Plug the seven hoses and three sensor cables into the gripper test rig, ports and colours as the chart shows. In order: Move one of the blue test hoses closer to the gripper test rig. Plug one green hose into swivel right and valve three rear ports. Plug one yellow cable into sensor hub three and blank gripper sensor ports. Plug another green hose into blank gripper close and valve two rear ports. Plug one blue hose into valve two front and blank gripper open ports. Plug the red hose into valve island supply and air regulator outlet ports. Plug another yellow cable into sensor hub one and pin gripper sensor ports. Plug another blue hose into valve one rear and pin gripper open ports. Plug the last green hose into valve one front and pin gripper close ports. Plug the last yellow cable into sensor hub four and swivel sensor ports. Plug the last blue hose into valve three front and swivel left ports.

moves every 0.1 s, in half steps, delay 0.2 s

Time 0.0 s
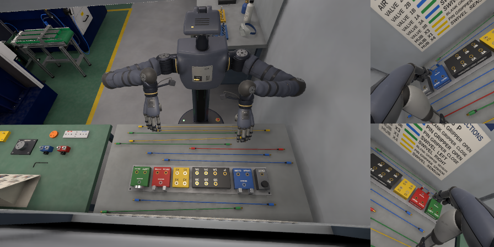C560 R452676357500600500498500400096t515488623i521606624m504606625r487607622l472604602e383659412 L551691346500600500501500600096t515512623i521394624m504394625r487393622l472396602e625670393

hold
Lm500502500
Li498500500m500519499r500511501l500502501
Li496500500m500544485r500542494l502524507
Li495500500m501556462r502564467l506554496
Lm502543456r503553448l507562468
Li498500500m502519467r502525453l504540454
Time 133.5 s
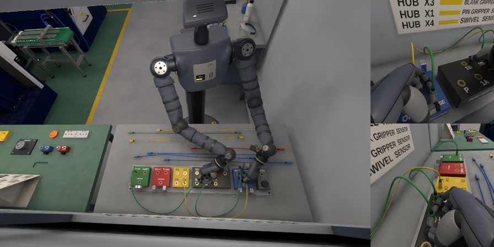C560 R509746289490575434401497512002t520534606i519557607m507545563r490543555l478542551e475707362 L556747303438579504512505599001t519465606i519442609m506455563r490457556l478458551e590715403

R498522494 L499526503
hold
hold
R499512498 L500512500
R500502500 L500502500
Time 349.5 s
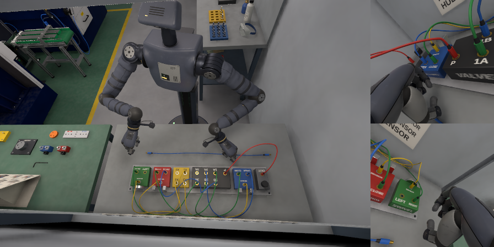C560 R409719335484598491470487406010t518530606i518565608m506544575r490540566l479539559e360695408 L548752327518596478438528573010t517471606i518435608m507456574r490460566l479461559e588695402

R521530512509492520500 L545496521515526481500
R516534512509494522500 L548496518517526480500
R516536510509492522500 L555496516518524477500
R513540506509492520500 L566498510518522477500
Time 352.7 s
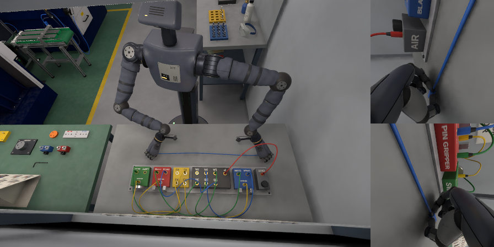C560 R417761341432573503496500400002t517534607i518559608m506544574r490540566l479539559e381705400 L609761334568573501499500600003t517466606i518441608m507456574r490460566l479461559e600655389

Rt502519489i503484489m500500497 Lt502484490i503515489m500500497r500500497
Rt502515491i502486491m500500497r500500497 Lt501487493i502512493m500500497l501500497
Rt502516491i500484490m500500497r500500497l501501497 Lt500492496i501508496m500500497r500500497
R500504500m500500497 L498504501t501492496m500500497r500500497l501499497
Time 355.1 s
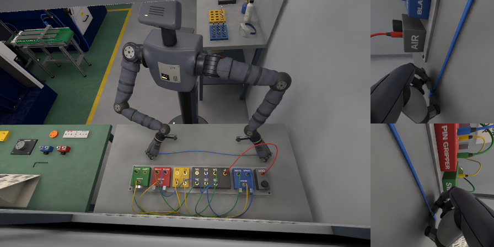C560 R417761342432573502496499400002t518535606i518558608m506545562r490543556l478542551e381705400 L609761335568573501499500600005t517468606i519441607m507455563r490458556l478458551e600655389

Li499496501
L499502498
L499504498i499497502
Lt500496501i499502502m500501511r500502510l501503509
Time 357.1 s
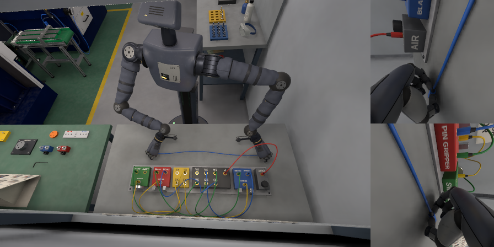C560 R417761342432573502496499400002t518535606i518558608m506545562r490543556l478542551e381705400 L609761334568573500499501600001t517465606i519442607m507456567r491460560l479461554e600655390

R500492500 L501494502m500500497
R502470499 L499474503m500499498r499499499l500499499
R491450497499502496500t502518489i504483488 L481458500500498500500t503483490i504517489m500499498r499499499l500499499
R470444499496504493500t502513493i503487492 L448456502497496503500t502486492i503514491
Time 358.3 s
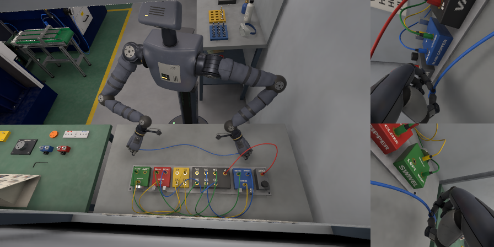C560 R398739341446584500484490402002t518534606i519557608m506546562r490543556l478542551e360694408 L575749334559581500491506599002t517465606i519442608m507455563r490457556l478458551e600664395

R464438493483516472500 L410474476488488523500t502489494i502511493m500500499r499499499l500499499
R468436493483516472500 L417472476486486523500t501492496i501509495
R473438494483518472500 L421466477485486526500r500499500
R475440493481518473500 L429458474485486526500l500501501
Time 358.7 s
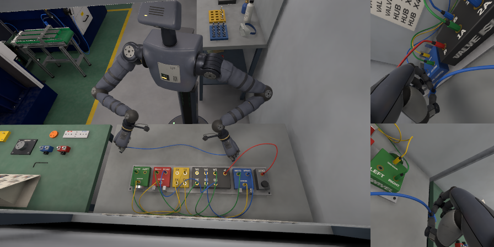C560 R388724339466594494469482407002t518534606i519557608m506546563r490543556l478542551e350688416 L550743329544590496480514597002t517466606i519442608m507455562r490457555l478458550e593686399

R481442492481516474500e481480519 L439450473484486528500
R486446488483516474500 L452444473484484530500
R489450487483516474500 L462438472484484530500
R493454485486514475500 L466436473482484529500e472520477
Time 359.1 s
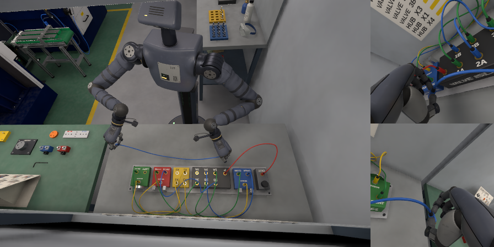C560 R384710337485597483453478415002t518534606i519557608m506546563r490543556l478542551e346684422 L534733323525596489466519592002t517466606i518443608m507455562r490456555l478458551e583700396

R493454485486514475500 L471436474482484529500e471518476
R493456485484514476500 L471434474484484530500e466522473
R495458483484514476500 L471434474484484530500
R497460478484514476500 L473436475482484529500
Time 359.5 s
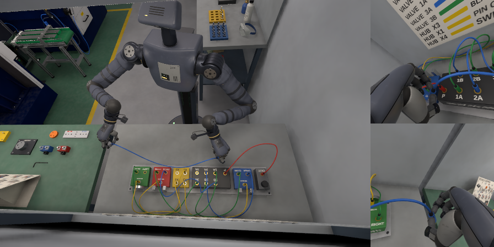C560 R383700333502596473439479423002t518534606i519557608m506546563r490543556l478542551e344682423 L526719317505598478450521584002t517466606i518443608m507455562r490456556l478458551e576705391

R500466468484514476500 L479438473482484529500
R504470461484514478500 L484438469484484528500
R510474453484514478500 L488440468484484528500
R511476444486514477500 L490442470483484531500e467504469
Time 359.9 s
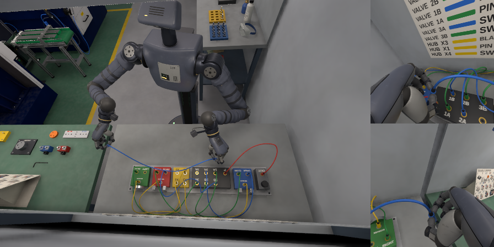C560 R383692328514591462429482432002t518534606i519557608m506546563r490543556l478542551e345683422 L520706311488594467437519575002t517466606i518443608m507455562r490456556l478458551e567710384

R513480437486514477500e526508458 L493444464483484531500e467502470
R515484430484514476500 L497450457484484528500
R519494421484514476500t501510495i501490494 L498466448484484528500
R521506409484514478500t502512494i502488493m500499500 L500486439483484526500
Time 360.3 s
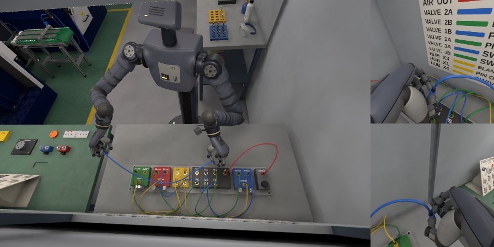C560 R386686313526582448419490443002t518534606i519557608m506546563r490543556l478542551e350685413 L517691302471583452423511563002t517466606i518443608m507455562r490456556l478458551e558711377

R527522414485510480500t502514493i503487492 L496516447486480521500t501491495i502510494m500500501r500501500
R534542437489504485500t502516491i503485490 L487552473488472514500t501488494i502511493l501500500
R535556472493498492500t502518490i504483489e525528498 L477578505490468507500t502486493i503513491e466538544
R531562505495494497500t502520488i504482487e508530518 L467588534494468502500t502485492i503515490e466538553
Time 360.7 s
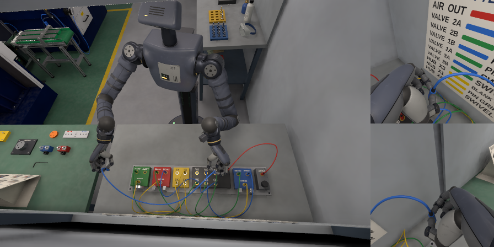C560 R392689294535570438413499450002t518534606i518557608m506545563r490543556l478542551e361690402 L516691290466571438414502550002t517466606i518443608m507455562r490457556l478458551e550714374

R528560521497492499500e503530528 L463590548497468499500i503514490e461536555
R527558525499492498500t502516491i503485490e501528529 L465592547497468499500t501490495i502510493m500500499r499499499l500499499e454534554
R526552523500490500500t501511494i502489493m500501499r500501499 L469590541497468499500t501492496i501509494e453528549
R524544522500490500500t501509496i501491495 L471586534500468500500e451522539
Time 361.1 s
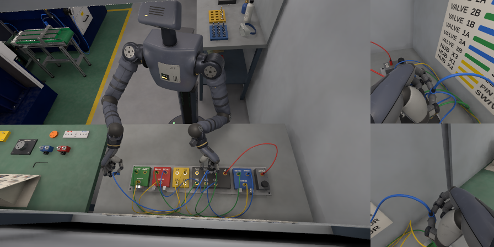C560 R398700294539568438415500447002t518534606i519557608m506545563r490543556l478542551e365696404 L510708295479568430405502531002t517466606i519443608m507455563r490457556l478458551e542722385

R519534521500490500500 L474580529500468500500l500500501e448516529
R514528523500490500500 L475576527497468499500e447512523
R510518518500492500500 L481556521497474499500e459506515
R505508509m500499501r500499501 L490526509
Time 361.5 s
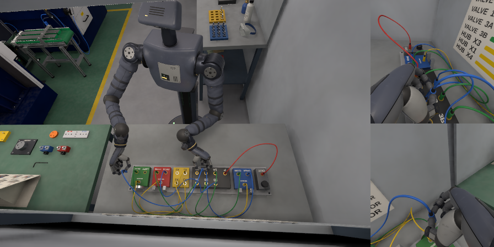C560 R404711300544568441420500440002t518534606i518557608m506546562r490544555l478542550e364700410 L504729304500567426400503503002t517466606i518443608m507455562r489456555l478458550e531727394

hold
hold
hold
hold
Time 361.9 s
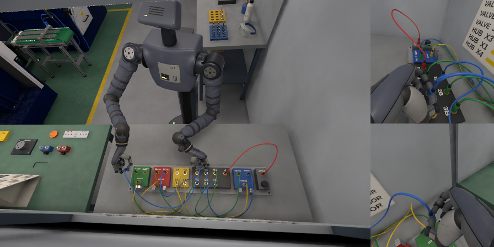C560 R405713302545568442421500438002t518534607i518557608m506545563r490543556l478542551e363701413 L502734306506566425400504495002t517466606i518443608m507455562r489456555l477458551e525728396

hold
R498498501
hold
hold
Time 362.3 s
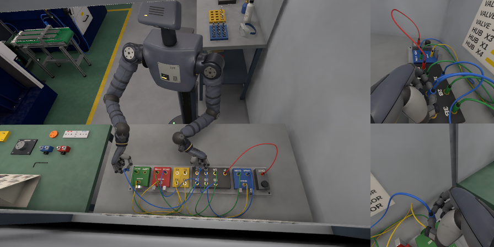C560 R405713302545568442421500438002t518534607i518557608m506545563r490543556l478542551e363701412 L502734306506566425400504495002t517466606i518443608m507455562r489456555l477458551e526728396

hold
L481514493
L467530488
L472530490
L486524496503500501500
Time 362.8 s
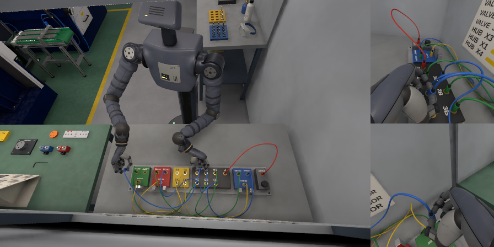C560 R405712302545568442421500438002t518534607i518557608m506545563r490543556l478542551e363701413 L501735305506566425400504495002t517466606i518443608m507455562r489456555l477458551e524728396

R501500502 L496514499
hold
hold
hold
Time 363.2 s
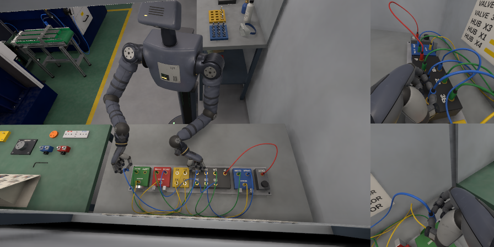C560 R405713302545568442421500438002t518534607i518557608m506545563r490543556l478542551e363701413 L497741304506567426400503495002t517466606i518443608m507455562r489456555l477458551e521728395

hold
hold
hold
hold
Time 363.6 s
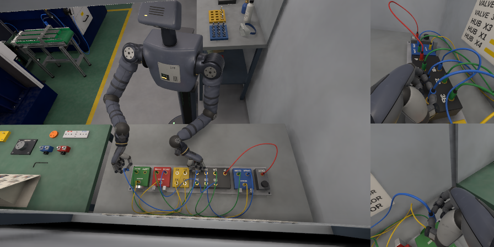C560 R405713302545568442421500438002t518534607i518557608m506545563r490543556l478542551e363701413 L497741304506567426400503495002t517466606i518443608m507455562r489456555l477458551e521728396

L500500500498500501500
L500502500
L500504500
L500506500
L501508502
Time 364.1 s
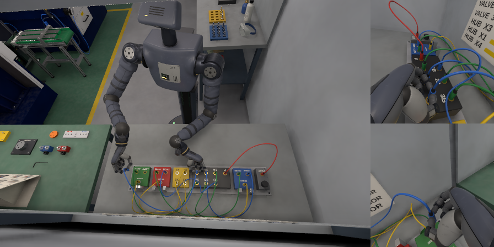C560 R405713302545568442421500438002t518534607i518557608m506545563r490543556l478542551e363701413 L497741304506567426400503495002t517466606i518443608m507455562r489456555l477458551e521728396

L501508502
L501508502
L501510502t500491496i502510494m500500501r500501501
Lt501489495i503511493
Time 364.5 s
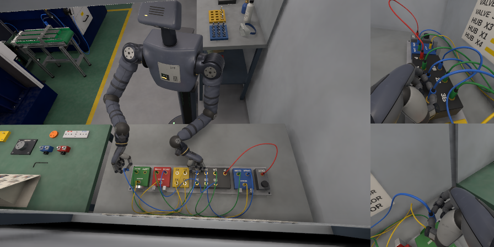C560 R405713302545568442421500438002t518534607i518557608m506545563r490543556l478542551e363701413 L497742304506566426400503495002t517466606i518443607m507455562r489456555l477458551e521728396

Lt501487494i503513492
Lt501485492i502514490
Lt501483491i498515490
Lt502481489i503517488
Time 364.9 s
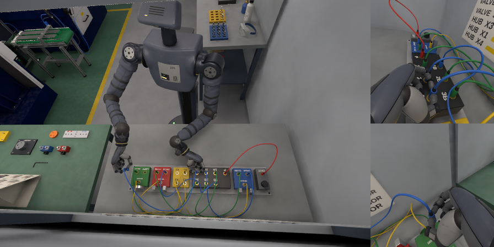C560 R405713302545568442421500438002t518534607i518557608m506545563r490543556l478542551e363701413 L497743304506567426400503495002t518466606i523444607m507455563r490457556l477458551e521728397

hold
hold
hold
hold
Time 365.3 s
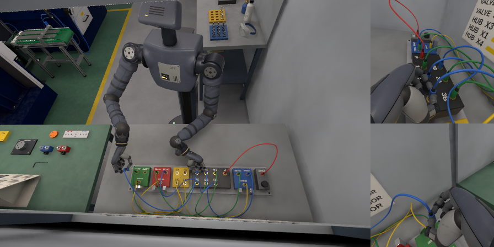C560 R405713302545568442421500438002t518534607i518557608m506545563r490543556l478542551e363701413 L497743304506566425400503495002t518466607i519443607m507455563r490457556l477458551e521728397

hold
hold
L500514500t502478486i504520485
L501524497t503475484i505522483
L503522497t503474483i505523482
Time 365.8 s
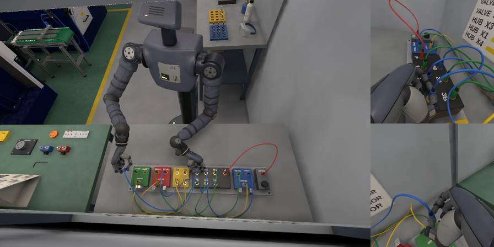C560 R405713302545568442421500438002t518534607i518557608m506545563r490543556l478542551e363701413 L497743304506566425400503495002t518466607i519443607m507455563r490457556l477458551e521728397

L504520499502500499500
L502520499
L500522500
L501522502
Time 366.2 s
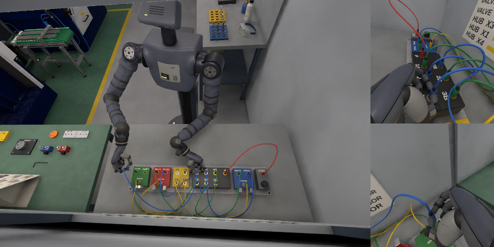C560 R405712302545568442421500438002t518534607i518557608m506545563r490543556l478542551e363701413 L497744304506566425400503495002t519466606i519443607m507455563r490457556l477458551e521728397

L500518500t502474482i505523484
L500516500
L499518498
hold
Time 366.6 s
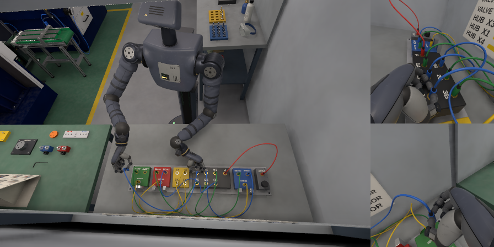C560 R405712302545568442421500438002t518534607i518557608m506545563r490543556l478542551e363701413 L497745304506566425400503495002t519466606i519443607m507455563r490457556l477458551e521728397

hold
hold
L502508499
L500502500
L500498500e505500494
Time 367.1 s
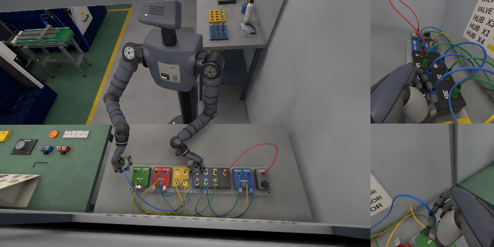C560 R405712302545568442421500438002t518534607i518557608m506545563r490543556l478542551e363701413 L497746304506566425400503495002t520466607i519443607m507455563r490457556l477458551e521728397

L500494500
hold
hold
hold
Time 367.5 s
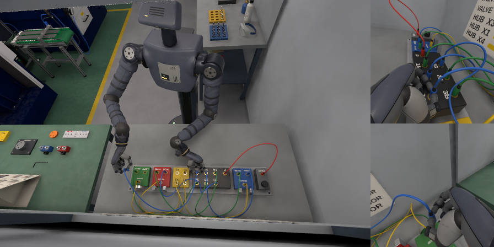C560 R405713302545568442421500438002t518534607i518557608m506545563r490543556l478542551e363701413 L497745304506567426400503495002t519466607i518443608m507455563r490457556l477458551e522729397

L500504500
L500510500500500500500t501479487i504518487
Lt500492496i501507496
L500506500t500501500i500499500
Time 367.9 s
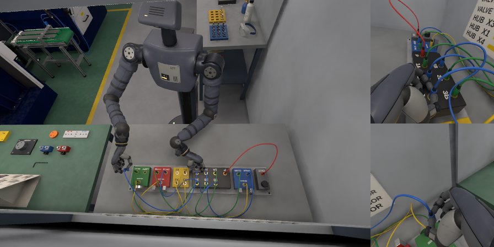C560 R405712302545568442421500438002t518534607i518557608m506545563r490543556l478542551e363701413 L497745304506566425400503495002t519466607i518443608m507455563r490457556l477458551e522728397

L500504500t500503500i500498500
L500502500t500504500i500496500
L501496504t500505500i499496500
R501500502500502500500 L499490511t499504500i499494500m500501505r500502503l501502503
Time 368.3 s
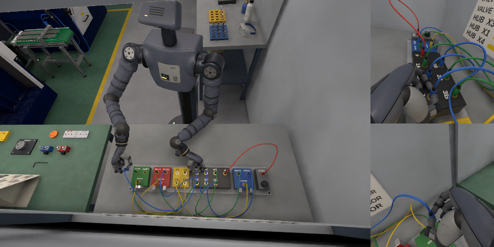C560 R405713302545568442421500438002t518534607i518557608m506545563r490543556l478542551e363701413 L497745304506567426400503495004t520468607i518441608m507455563r490457556l477458551e521728397

R504510507500514500500t500509495 L500484519t498502500m500501506r501503504l501503505
R510520512499528503500 L498476526m500500506r500502506l501501503
R513522515499534503500t500510495i502490494 L497468537t499499499m499500506l501502503
R513522515498534501500t501512494i503488493 L498462545m499500505r500500503l501501503
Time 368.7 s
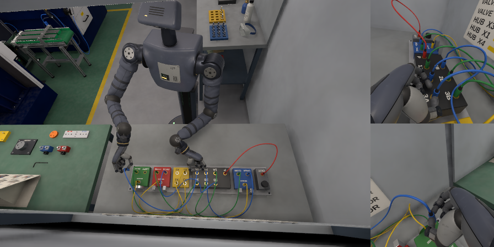C560 R405714303541568439417500444002t518534606i518557608m506545563r490543556l478542551e365703413 L497743307506567426400503495011t518472607i517435608m507456568r490460559l478460555e522729398

R511526515498534501500t501514492i503486491 L497454551i500501500m500501504r500500502e506502519
R511528513499536503500t501513493i501487492 L499454557m500500502r500500502e513502521
R512532511499536503500t502510495i496491494r500501499 L521470567496502501500r500500502l500500502e537504543
R514538510500534500500t504511494i500489492 L545490576492506501500m500500501r500500502e570502568
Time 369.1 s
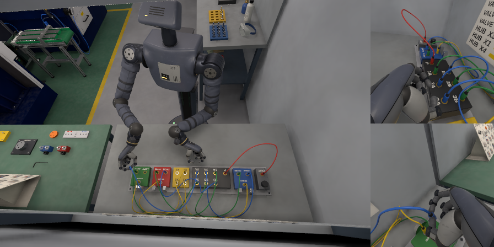C560 R407720306523568430405499468001t515535606i523557608m506545563r490543556l478542551e375710412 L496733317506567426400503495010t518471606i517435608m506457573r490460563l479461558e523729402

R516542512500534500500t503511495i501489493 L562502577488508502500e588492585
R518544511499534503500t503509496i502491494 L571510570489508504500r500500501e579482611
R516550510499534503500 L576520562489508504500e568468627
R513550508498532501500 L571524551490506501500e573458605
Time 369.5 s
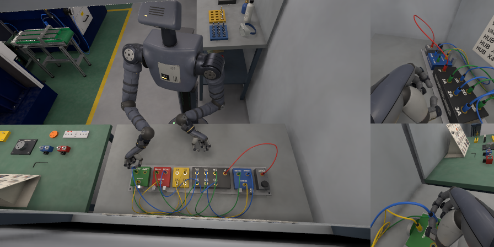C560 R409728308503567426400498494002t516534606i518557608m506545563r490544555l478542550e387715409 L506731333501562421400501500009t518471606i517436608m506457574r490460566l478461559e536729416

R508530506500520500500 L543516530494504500500e551470553
Le518490515
hold
hold
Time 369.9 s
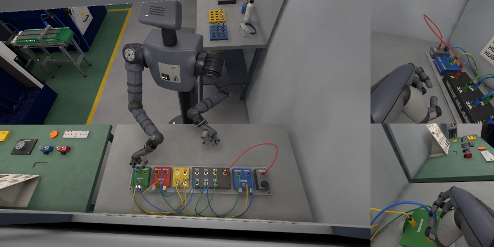C560 R411736309489567426401497513002t517534606i519557608m506545563r490544555l478542550e398717407 L519735343497557418400500504009t518471606i517436608m506457574r490460566l478461559e550722437

hold
hold
R504500499 L504500501
R504500499
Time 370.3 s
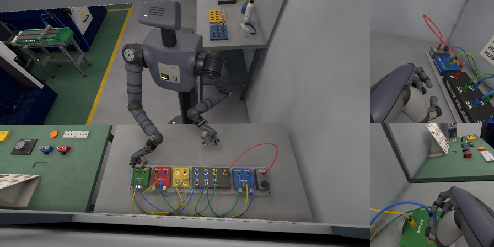C560 R410736309489567427401497513002t517534606i519557608m506545563r490544555l478542550e398717407 L518735342497557418400500504009t518471606i517436608m506457574r490460566l478461559e550722437

L500502500
hold
hold
hold
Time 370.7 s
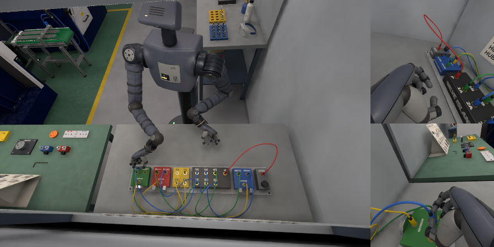C560 R411736309489567427401497513002t517534606i519557608m506545563r490544555l478542550e398717407 L518735342497557418400500504009t518471606i517436608m506457574r490460566l478461559e551722437

R518516490
R533530479
R528530483499500503500
R514524491
R504514499r499500500
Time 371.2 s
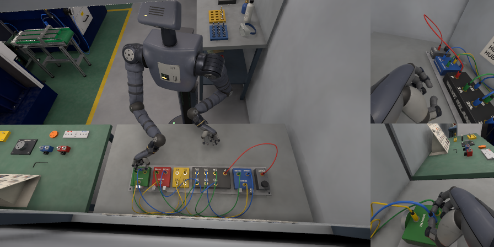C560 R414739308489567427401497513002t517534606i519557608m506545563r490544555l478542550e402717405 L518735342497557418400500504009t518471606i517436608m506457574r490460566l478461559e550722437

hold
hold
hold
hold
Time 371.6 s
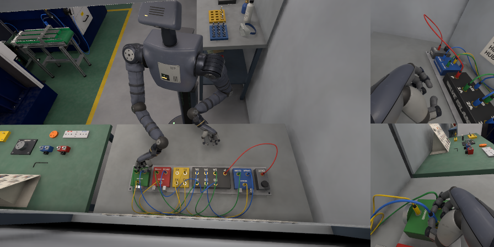C560 R416743306488566426401496513002t517534606i519557608m506545563r490544555l478542550e404717405 L518735342497557418400500504009t518471606i517436608m506457574r490460566l478461559e550722437

hold
hold
R499500498
hold
R500500500
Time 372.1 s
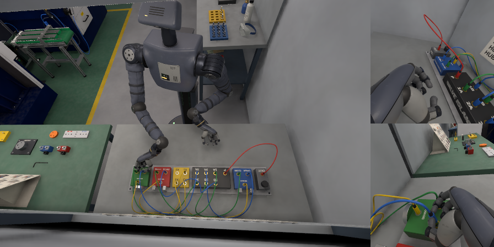C560 R416743306488566426401496513002t517534606i519557608m506545563r489543555l478542550e404717405 L518735342497557418400500504009t518471606i517436608m506457574r490460566l478461559e550722437

hold
hold
R500502500499500498500
R500504500
R501504502
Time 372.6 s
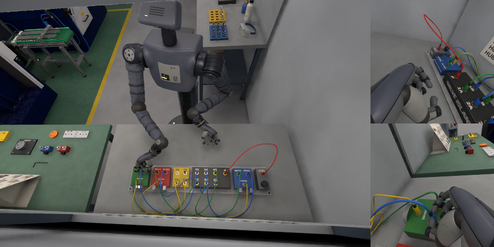C560 R416743306488566426401496512002t517534606i519557608m506545563r489543555l478542550e404717405 L518735342497557418400500504009t518471606i517436608m506457574r490460566l478461559e550722437

R501506502t503509496e493498498
R499506503e493498498
R499508503
R501510504
